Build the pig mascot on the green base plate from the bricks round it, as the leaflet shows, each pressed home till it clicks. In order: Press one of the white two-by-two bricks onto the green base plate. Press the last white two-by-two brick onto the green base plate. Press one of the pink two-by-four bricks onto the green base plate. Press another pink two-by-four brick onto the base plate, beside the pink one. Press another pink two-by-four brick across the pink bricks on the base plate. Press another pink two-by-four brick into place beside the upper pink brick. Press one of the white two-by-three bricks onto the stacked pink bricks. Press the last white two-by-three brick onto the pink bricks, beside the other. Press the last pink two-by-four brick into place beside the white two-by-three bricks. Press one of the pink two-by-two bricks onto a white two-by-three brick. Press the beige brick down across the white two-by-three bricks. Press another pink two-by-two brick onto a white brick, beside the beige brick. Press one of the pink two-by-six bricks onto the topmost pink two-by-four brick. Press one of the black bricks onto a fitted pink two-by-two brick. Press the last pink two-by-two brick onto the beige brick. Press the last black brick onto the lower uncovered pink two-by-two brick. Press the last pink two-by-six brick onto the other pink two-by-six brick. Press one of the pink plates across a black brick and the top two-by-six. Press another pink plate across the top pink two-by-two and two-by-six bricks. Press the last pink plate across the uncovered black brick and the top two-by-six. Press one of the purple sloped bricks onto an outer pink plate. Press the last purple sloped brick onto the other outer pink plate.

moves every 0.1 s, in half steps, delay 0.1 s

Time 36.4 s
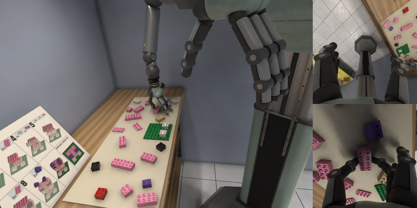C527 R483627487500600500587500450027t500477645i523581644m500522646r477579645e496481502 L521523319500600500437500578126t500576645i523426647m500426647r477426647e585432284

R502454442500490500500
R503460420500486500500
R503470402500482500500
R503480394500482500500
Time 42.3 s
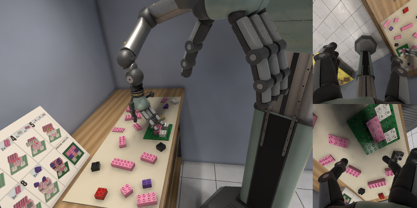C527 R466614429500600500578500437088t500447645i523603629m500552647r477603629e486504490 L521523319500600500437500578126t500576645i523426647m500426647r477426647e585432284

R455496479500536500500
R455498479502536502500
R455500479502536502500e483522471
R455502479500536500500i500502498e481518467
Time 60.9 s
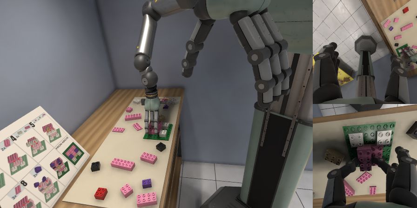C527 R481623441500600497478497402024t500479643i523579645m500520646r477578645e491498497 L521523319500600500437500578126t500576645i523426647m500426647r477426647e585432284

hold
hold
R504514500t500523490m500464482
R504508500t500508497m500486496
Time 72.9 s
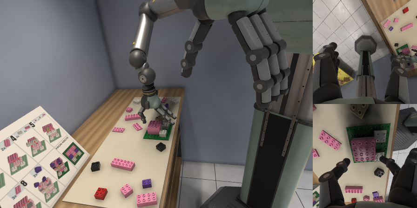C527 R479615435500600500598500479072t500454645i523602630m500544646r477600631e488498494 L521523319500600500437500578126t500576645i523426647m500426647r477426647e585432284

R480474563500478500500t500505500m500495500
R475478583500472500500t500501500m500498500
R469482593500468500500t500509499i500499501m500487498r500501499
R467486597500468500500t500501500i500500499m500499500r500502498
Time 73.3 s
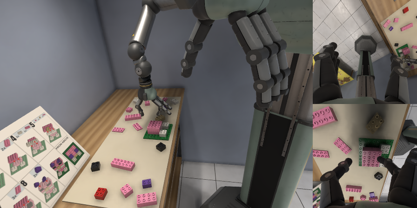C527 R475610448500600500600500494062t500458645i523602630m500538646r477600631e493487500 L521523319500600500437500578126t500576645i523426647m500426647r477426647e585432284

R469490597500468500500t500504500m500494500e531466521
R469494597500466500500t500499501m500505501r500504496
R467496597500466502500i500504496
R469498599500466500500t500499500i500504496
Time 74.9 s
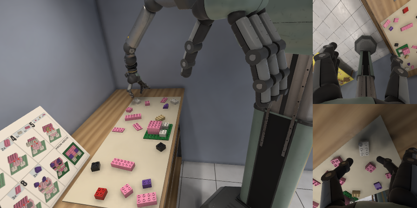C527 R448617524501600500567500574058t500461645i523598633m500537647r477600632e495486502 L521523319500600500437500578126t500576645i523426647m500426647r477426647e585432284

hold
hold
R502498500
Ri500504496
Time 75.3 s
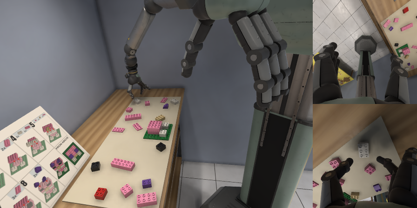C527 R448619524500600500566500575058t500461645i523598633m500537647r477600632e495488501 L521523319500600500437500578126t500576645i523426647m500426647r477426647e585432284

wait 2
R500514498t500503500i500505495m500497500r500503497
R498530498500502500500t500507500m500493500
R500540496t500510500m500490500
R502538498t500512500m500488500
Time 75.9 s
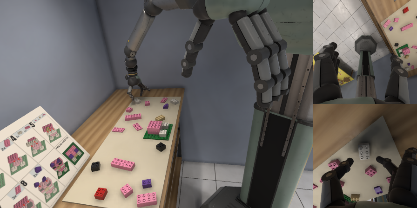C527 R448622524500600499567501574054t500463645i523598633m500535647r477599632e494491500 L521523319500600500437500578126t500576645i523426647m500426647r477426647e585432284

R502528500t500512500m500488500
R502514500t500512500m500488500
R504506500t500501500m500498500
Rt500504499i500503497m500493498r500502498
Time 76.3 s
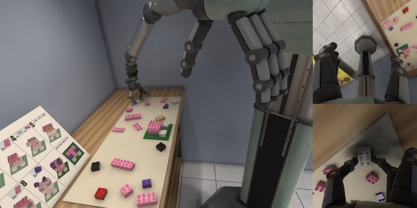C527 R447629524500600499567500574029t500475645i523598633m500522647r477599632e492497498 L521523319500600500437500578126t500576645i523426647m500426647r477426647e585432284

Rt500507498i500500499m500489496r500499501
Rt500509497i500497503m500487495r500496504
Rt500510497i500495503m500487496r500494505
Ri500496503r500494505
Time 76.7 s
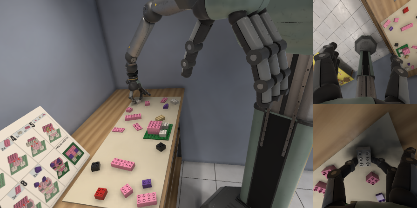C527 R447629524500600499567500574027t500476645i523595636m500520646r477597634e492498498 L521523319500600500437500578126t500576645i523426647m500426647r477426647e585432284

Ri500495503r500494504
Ri500493504
Ri500495503
Ri500495503
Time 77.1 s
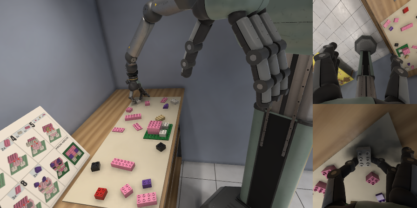C527 R447629524500600499567500574027t500476645i523589640m500521646r477587641e492498498 L521523319500600500437500578126t500576645i523426647m500426647r477426647e585432284

R502494500i500494503
R504480498
R506462492502502500500
R513446476502510500500i500497501
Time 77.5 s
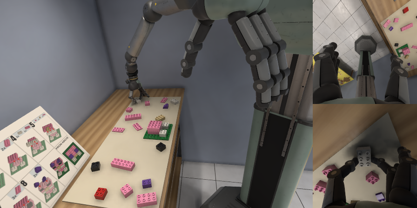C527 R447628523500600499567500574027t500476645i523582643m500521646r477584643e493496499 L521523319500600500437500578126t500576645i523426647m500426647r477426647e585432284

R525436453500518500500i500497501
R536440431498524500500
R543452415500530500500e529450519
R547462404500534500500
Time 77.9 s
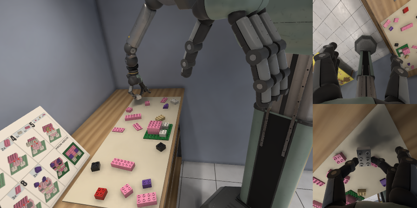C527 R452616514500600500576500566027t500476645i523578645m500521646r477584643e497481503 L521523319500600500437500578126t500576645i523426647m500426647r477426647e585432284

R545470405498536500500
R547478404498536500500
R547482400500536500500
R549486400500536498500
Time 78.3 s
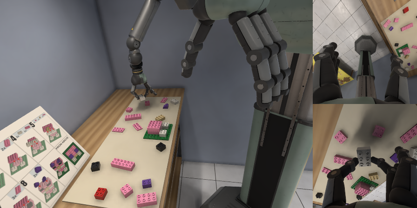C527 R461609493499600500590501543027t500476645i523578645m500521646r477584643e503474506 L521523319500600500437500578126t500576645i523426647m500426647r477426647e585432284

R549488400500536500500
R549494398500536500500
R549498400498536500500
R549502400498536500500
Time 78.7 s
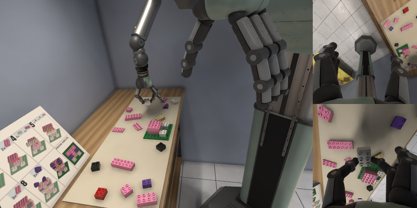C527 R472607470500600501599500517027t500476645i523578645m500521646r477584643e502475505 L521523319500600500437500578126t500576645i523426647m500426647r477426647e585432284

R547506400500536500500
R543512409500534500500
R539518421500530500500
R530524443500520500500
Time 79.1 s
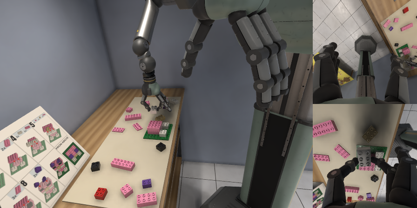C527 R481608449500600500599500490027t500476645i523578645m500521646r477584643e495484502 L521523319500600500437500578126t500576645i523426647m500426647r477426647e585432284

R519528465500512500500
R510526486
R506518498500502500500
R504508502
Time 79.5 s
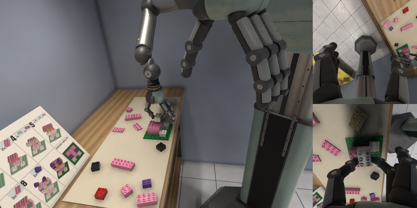C527 R485614441500600500598500479027t500476645i523578645m500521646r477584643e491493497 L521523319500600500437500578126t500576645i523426647m500426647r477426647e585432284

R502502500
hold
hold
Rt500512497i500502499m500482494r500505496
Rt500522492i500504498m500468485r500507495
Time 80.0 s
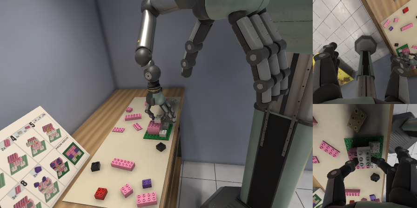C527 R485616441500600500598500479027t500476645i523578645m500521646r477584643e490494497 L521523319500600500437500578126t500576645i523426647m500426647r477426647e585432284

Rt500532484i500503499m500455472r500506496
Ri500501500m500455471
Rt500532484i500498501m500454471r500504497
Rr500503498
Ri500497501
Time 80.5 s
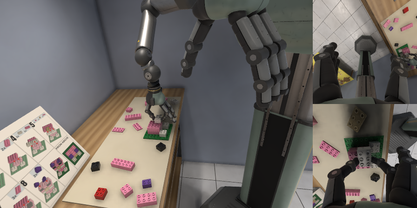C527 R485616441500600500598500479024t500478644i523580644m500520646r477586642e490494497 L521523319500600500437500578126t500576645i523426647m500426647r477426647e585432284

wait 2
R502500500
R502502502498500498500
R502502502
R502502502
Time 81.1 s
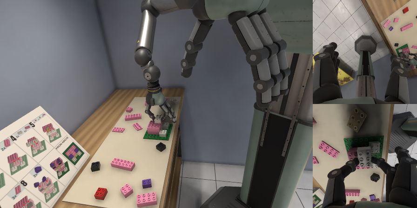C527 R485616441501600499598499479024t500478644i523578645m500520646r477586642e490494497 L521523319500600500437500578126t500576645i523426647m500426647r477426647e585432284

R502504500
R502506500
R502508500
R502510500
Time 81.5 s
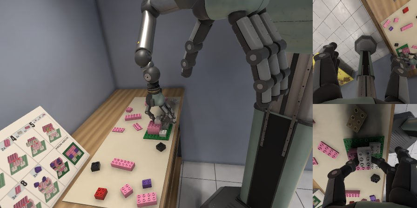C527 R485617441501600499598499479024t500478644i523578645m500520646r477586642e490494497 L521523319500600500437500578126t500576645i523426647m500426647r477426647e585432284

R502516500
R502516500
R504514500
R504514500500500498500
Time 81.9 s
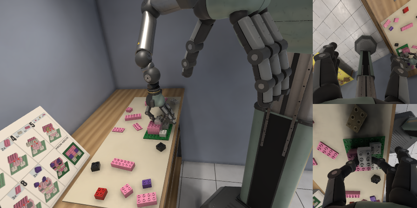C527 R485618441501600499598499479024t500479644i523578645m500521646r477586642e490495496 L521523319500600500437500578126t500576645i523426647m500426647r477426647e585432284

hold
hold
R504510500t500524490m500463481r500502499
R504506500t500508498m500486496r500501500
R504502500t500499500m500500501
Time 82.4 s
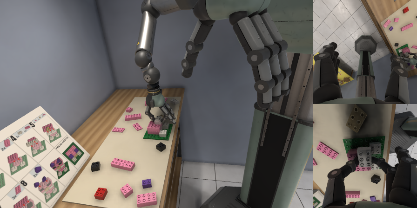C527 R485618441501600499598499479024t500479644i523578645m500521646r477586642e490495496 L521523319500600500437500578126t500576645i523426647m500426647r477426647e585432284

R504498500r500499500
R504496500m500500499
R504492500t500499500m500500499
R504480500t500498500i500502499m500502499r500504498
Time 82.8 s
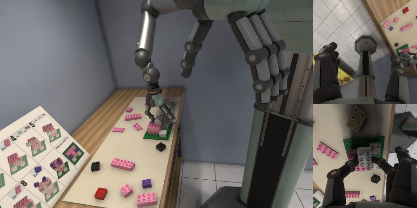C527 R485618441502600499598498479029t500476644i523578645m500523647r477583643e490495497 L520523319500600500437500578126t500576645i523426647m500426647r477426647e585432284

R504468500t500493500i500509495m500507500r500506496
R506462508500498502500t500488500i500517491m500511500r500511493
R509460520500494502500t500487500i500517490m500512500r500516489
R515466546500484500500i500512492r500513490
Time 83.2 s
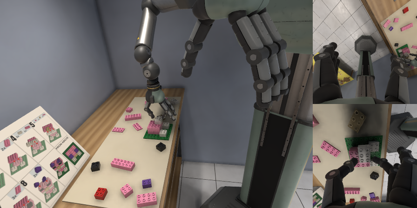C527 R485612442501600499598499479040t500471644i523586641m500529646r477585643e492491498 L521523319500600500437500578126t500576645i523426647m500426647r477426647e585432284

R524472569500476500500i500509493r500507494e541444533
R531478589500472502500i500507494r500504497
R535484599500468502500t500498501r500505496
R539492605500464500500r500504497
